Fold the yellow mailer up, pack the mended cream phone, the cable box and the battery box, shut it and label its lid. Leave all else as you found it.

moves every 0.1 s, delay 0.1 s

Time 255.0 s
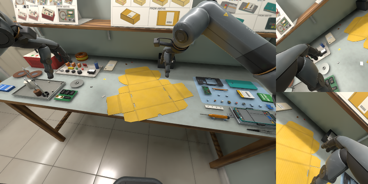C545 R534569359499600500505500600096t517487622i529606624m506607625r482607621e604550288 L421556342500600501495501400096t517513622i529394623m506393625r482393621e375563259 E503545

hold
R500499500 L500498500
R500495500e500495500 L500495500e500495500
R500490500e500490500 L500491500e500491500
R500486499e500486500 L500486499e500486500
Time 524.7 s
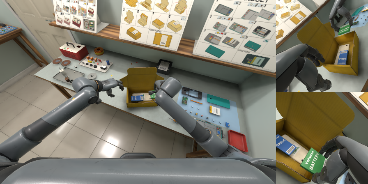C555 R529638345500600501496499600055t516508624i527580625m506580625r487542557e585616252 L467633344517597516429524434052t517488624i527419625m506419625r487460566e388597249 E500554

R486506513
R496501504
R501499500
hold
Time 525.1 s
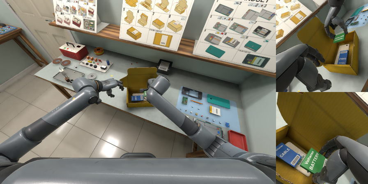C555 R522641350500600502495498600055t516508624i527580625m506580625r487542557e580616258 L467633344517597516429524434052t517488624i527419625m506419625r487460566e388597249 E500554

hold
hold
hold
R501500501
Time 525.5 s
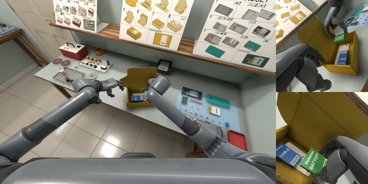C555 R522641351500600502495498600055t516508624i527580625m506580625r487542557e580616258 L467633344517597516429524434052t517488624i527419625m506419625r487460566e388597249 E500554

hold
hold
hold
R500511499500501500500
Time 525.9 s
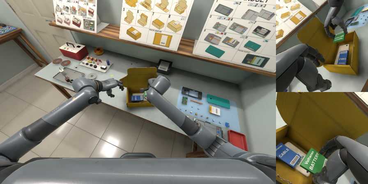C555 R522641351500600502495498600055t516508624i527580625m506580625r487542557e580616259 L467633344517597516429524434052t517488624i527419625m506419625r487460566e388597249 E500554

R499522499500502500500
R499526499
R500526499
R500527499
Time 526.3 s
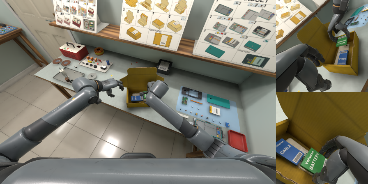C555 R522650351500600502497498600055t516508624i527580625m506580625r487542557e579617256 L467633344517597516429524434052t517488624i527419625m506419625r487460566e388597249 E500554

R500525500
R500515500
hold
hold
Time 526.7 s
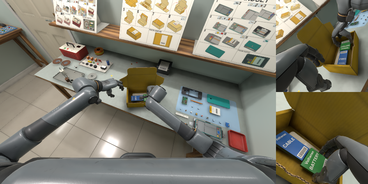C555 R522658351500600502497498600055t516508624i527580625m506580625r487542557e578618254 L467633344517597516429524434052t517488624i527419625m506419625r487460566e388597249 E500554

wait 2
R500500500
R500502500
R500505500
R500506500
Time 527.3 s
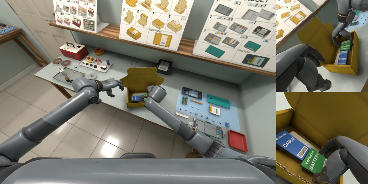C555 R522659351500600502497498600055t516508624i527580625m506580625r487542557e578618254 L467633344517597516429524434052t517488624i527419625m506419625r487460566e388597249 E500554

R500505500
R500505500499500500500
R500506500
R500500499500500500500
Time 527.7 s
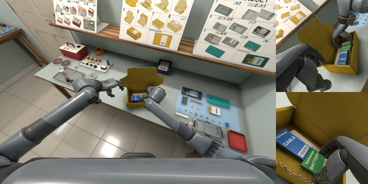C555 R521661351500600502497498600055t516508624i527580625m506580625r487542557e578618254 L467633344517597517429524434052t517488624i527419625m506419625r487460566e388597249 E500554

hold
hold
hold
hold
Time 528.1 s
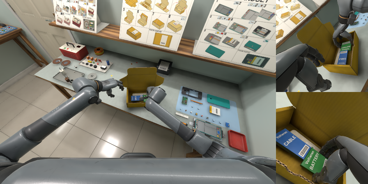C555 R521661351500600502497498600055t516508624i527580625m506580625r487542557e578618254 L467633344517597516429524434052t517488624i527419625m506419625r487460566e388597249 E500554

hold
Rt500511499i500495499m500496499
Rt500503500i500499500m500499500
Rt500499500i500501500m500501500
Rt500499500i500501500m500501500
Rt500498500i500502500m500502500
Rt500498500i500503500m500502500
Rt500495500i501508500m500507500r500499502
Rt501496500r500499505
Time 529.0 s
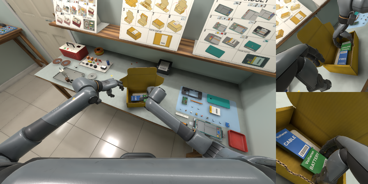C555 R522661351500600502497498600060t516506623i527582625m506583625r487542557e578618254 L467633344517597516429524434052t517488624i527419625m506419625r487460566e388597249 E500554

Rt501499500r500499505
Rt500502500i500501500r500499506
Rt500502500r500499505
hold
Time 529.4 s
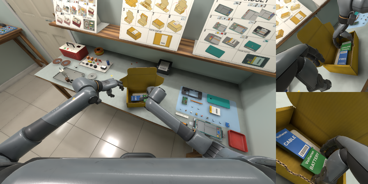C555 R522661351500600502497498600069t517503623i527589625m506589625r487541563e578618254 L467633344517597516429524434052t517488624i527419625m506419625r487460566e388597249 E500554

Rr500500502
hold
hold
R500494500
R500487500
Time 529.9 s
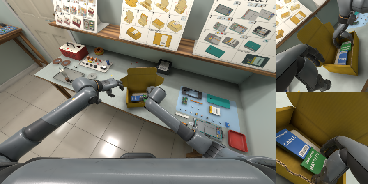C555 R522661351500600502497498600068t517504623i527589625m506589625r487540566e578618254 L467633344517597516429524434052t517488624i527419625m506419625r487460566e388597249 E500554

R500478500
R500470500
R500464501
R500465501
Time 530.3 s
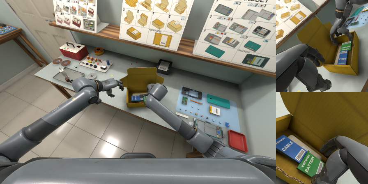C555 R522652351500600502497498600068t517504623i527589625m506589625r487540566e578618255 L467633344517597516429524434052t517488624i527419625m506419625r487460566e388597249 E500554

R499478500
hold
R500499500
hold
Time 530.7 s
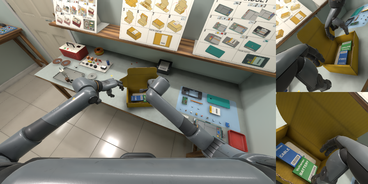C555 R522642351500600502497498600068t517504623i527589625m506589625r487540566e578617258 L467633344517597516429524434052t517488624i527419625m506419625r487460566e388597249 E500554

R501497500
R502483497499499500500
R504467493e505496508
R505460492499500500500e504495510
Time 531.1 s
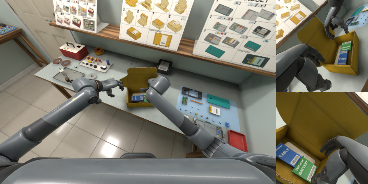C555 R522639350500600501496499600068t517504623i527589625m506589625r487540566e578617258 L467633344517597516429524434052t517488624i527419625m506419625r487460566e388597249 E500554

R505462492499500499500
R503476495
R501492499499500500500
hold
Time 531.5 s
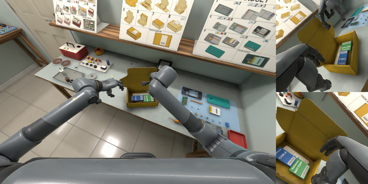C555 R524624347500600501496499600068t517504623i527589625m506589625r487540566e579615262 L467633344517597516429524434052t517488624i527419625m506419625r487460566e388597249 E500554

hold
hold
Rt500498500i500502500m500501500r500500501
Rt500493500i501508500m500506500r500499513
Rt500487499i501514499m500512500r500513540
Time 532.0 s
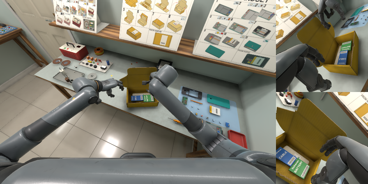C555 R524624347500600500496500600069t517504624i527589625m506589625r487540567e579615262 L467633344517597516429524434052t517488624i527419625m506419625r487460566e388597249 E500554

Rt500485499i501514499m500515500r497542553
Ri501509498m500512499r495567539
Rt500494499m500507500r496550516
Rm500503500r498526501
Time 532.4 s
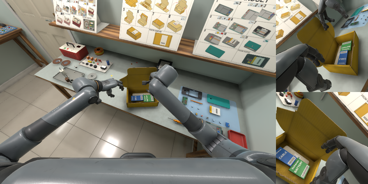C555 R524624347500600500496500600096t517489622i529605624m506604625r485576622e579615262 L467633344517597516429524434052t517488624i527419625m506419625r487460566e388597249 E500554

Rr499510498
hold
Lt500502500i500497501m500499500r500500501
Lt500508501i501490502m500494501r500501510
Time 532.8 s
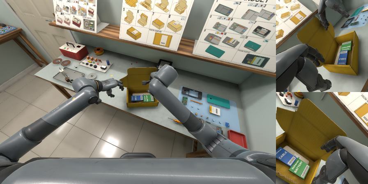C555 R524624347500600500496500600096t517487622i529602625m506607625r482605621e579615262 L467633344517597516429524434052t517488624i527419625m506419625r487460566e388597249 E500554

Lt500517500i501485501m500485501r500493535
Lt500521498i502480498m500478500r498467551
Lt500517498m500480499r496441543
Li501490498r495445521
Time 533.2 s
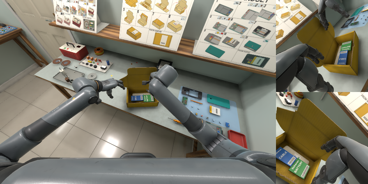C555 R524624347500600500496500600096t517487622i529602625m506607625r482607621e579615262 L467633344517597516429524434082t517503624i528403626m506405626r487454601e388597249 E500554

Lr497464503
Lr498483498
hold
R501488501t500505502i500497500m500494500r500494500 L502500501500503500500t500490502i499505501m500505500r500503499
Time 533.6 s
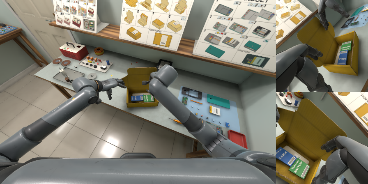C555 R524624347500600500496500600096t517487622i529602625m506607625r482607621e579615262 L467633344517597516429524434096t516512622i529395624m506393625r482397622e388597249 E500554

R502468503500500502500t500511502i499491500m500489500r501489500 L504500504500508499500r500504500
R501453505500500503500i499490500m500488500r501488500 L506500507501511499500t500491501r500504500
R501450506501500502500t500510501m500488500r501488500 L506501507501512499500t500495500i500501499m500505500r500505500
R501454513501500501500t500511500i499494499m500488500r501488500 L505501505500509499500t500497500i500499499m500505500
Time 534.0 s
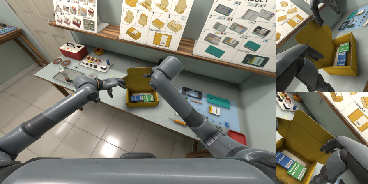C555 R524612348498600500496500600082t517496624i528593626m506597625r483597621e577613268 L469633346520597515422525442085t517503624i528404626m506398625r482398621e387594254 E500554

R499461525500500501500t500510500i499491500m500488500r501488500 Lt500496500i500498498m500505500r500504500
R497476535t500510500i499490500m500488500r501488500 Lt500495500m500505500r500505500
R496496541t500510500i499490500m500488500r501488500 Lm500505500
R496506534t500510500i499490500m500495500r500495500 Lt500496500i500501499m500505500r500505500
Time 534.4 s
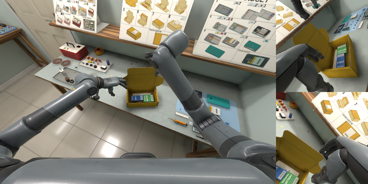C555 R524596358496600500496500600059t517508624i527583625m506583625r484582621e572606282 L470633347522597514418526448077t517498624i528404626m506403625r483404621e387593257 E500554

R499505516t500509500i500495500m500495500r500495500 Lt500496500i500504500m500505500r500505500
Rt500501499i500497499 Lt500496500i500505500m500505500r500505500
Rt501514498i499490498m500492499 Lt500496500i500505500m500505500r500505500
R500500499t500503500i500499500m500498500 Lt500496500i500505500m500505500r500505500
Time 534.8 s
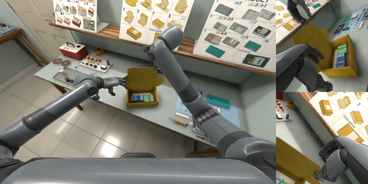C555 R523597367496600500496500600041t517518624i526575625m506575625r485574621e571603285 L470633347522597514418526448068t517493624i528407625m506410625r484410621e387593257 E500554

Rt501511498i500494499m500497499 Li500505500m500505500r500505500
Rt500496500i500504500m500502500 L500500501t500497500i500505500m500505500r500505500
R499501501i500503500 L500500501t500497500i500505500m500505500r500505500
Rt499495501 Lt500497500i500505500m500505500r500505500
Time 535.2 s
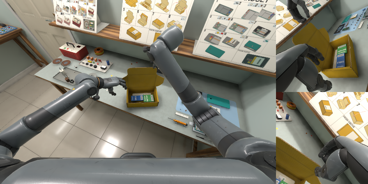C555 R523597367496600501496499600028t518526622i526569624m506571624r485573621e571603285 L470633347522597514418526448059t517490624i527413625m506416625r484416621e387593257 E500554

Lt500497500i500505500m500505500r500505500
Lt500497500i500505500m500505500r500505500
Lt500496500i500505500m500505500r500505500
Lt500496500i500505500m500505500r500505500
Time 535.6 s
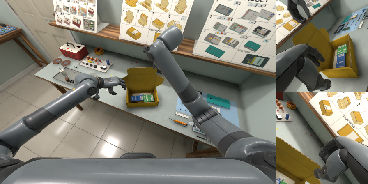C555 R523598367496600501496499600036t517521623i526573624m506573624r485573621e571603286 L470633347522597514418526448049t517486624i527419625m506422625r485422621e387593257 E500554

L502500500t500496500i500505500m500505500r500505500
R498509499 L518506501501500498500t500496500i500505500m500505500r500505500
R496520499500501501500 L538514502503499496500t500496500i500505500m500505500r500505500
R496525500 L549519504504499496500t500496500i500505500m500505500r500505500
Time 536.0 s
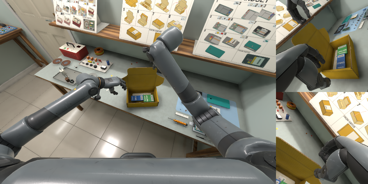C555 R523599367496600501496499600036t517521623i526573624m506573624r485573621e571604285 L473634347523596514419527448039t517482624i526425625m506428625r485428621e389595258 E500554

R496525500e504507490 L550519504504499496500t500495500i500505500m500505500r500505500
R497517499 L536523503503499496500t500495500i500505500m500505500r500505500
R499507499 L518528502502499497500t500495500i500505500m500505500r500505500
L507531502502500498500t500495500i500505500m500505500r500505500
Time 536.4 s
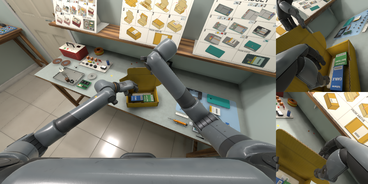C555 R521609367495600501497499600036t517521623i526573624m506573624r485573621e571607281 L492643349529594519421534448027t517477624i526431625m506434625r486434621e402606260 E500554

L504530502502500498500t500495500i500505500m500505500r500505500
L503520501t500495500i499505500m500505500r500505500
Lt500495500i499505500m500506500r500505500
Lt500495500i499506500m500506500r500506500
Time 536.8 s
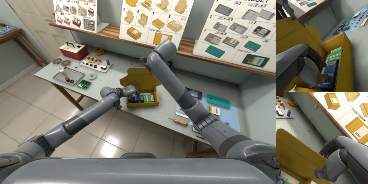C555 R521609367495600501497499600036t517521623i526573624m506573624r485573621e572607281 L495655350531593521423537449016t517471624i525437625m506440625r486440621e406609260 E500554

L500500500t500495500i499506500m500506500r500506500
Lt500494500i499506500m500505500r500505500
Lt500494500i499506500
Lt500494500i500505500
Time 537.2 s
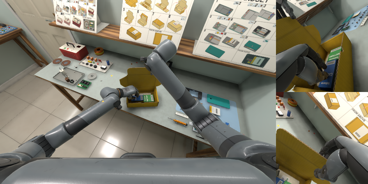C555 R521609367495600501497499600036t517521623i526573624m506573624r485573621e572607281 L495655350531593521423537449003t517465624i524444625m506447625r487447621e406610260 E500554

Li500502499
R501499499 L500499499t500491497i499506498m500503499
Lt502483493i499510495m500505497
Lt503474488i499516493m500507496
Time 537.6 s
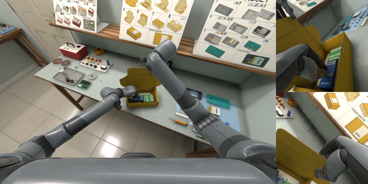C555 R521609367495600501497499600036t517521623i526573624m506573624r485573621e572607281 L495655350531593521423537449000t517460624i524448625m506449625r487448621e406610260 E500554

Lt503480491i499513494m500505497
Lt502489495i499508497m500503498
L500501500t501497499i500504499m500501500
L500503500t500501499i500501499m500499500
L501505500i500502499
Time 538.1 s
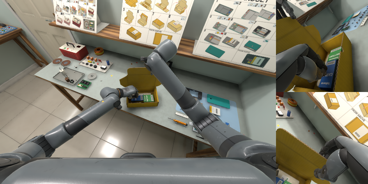C555 R521609367495600501497499600036t517521623i526573624m506573624r485573621e572607281 L495655350531593521423537449000t516457623i524448625m506450624r487448621e406610260 E500554

L501507500
L500507500
L500507499t501496499i500503499m500501500
L500507499t502482492i499512495m500506497
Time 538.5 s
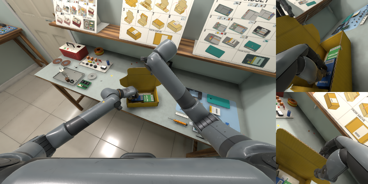C555 R521609367495600501497499600036t517521623i526573624m506573624r485573621e572607281 L495657351531593521423538449000t516458622i524448625m506449624r487448621e407610260 E500554

Lt505470484i498520490m500510495
Lt506468481i498522489m500511494
Lt505472482i498520489m500510494
L500505500t506471482i498521489m500511494
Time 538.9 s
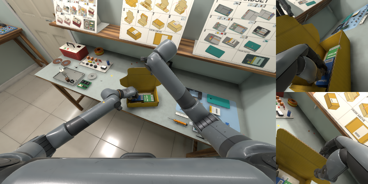C555 R521609367495600501497499600036t517521623i526573624m506573624r485573621e572607281 L495658350531593521423538449000t515453620i524448624m506449624r487448621e407610260 E500554

Rt500505500i500496500m500496500r500495500
R500500501 L500506500i498521489
Rt500505500i500496500m500496500r500495500 L500507500
Rt500504500i500496500m500496500r500495500 Lt507471483i498522489
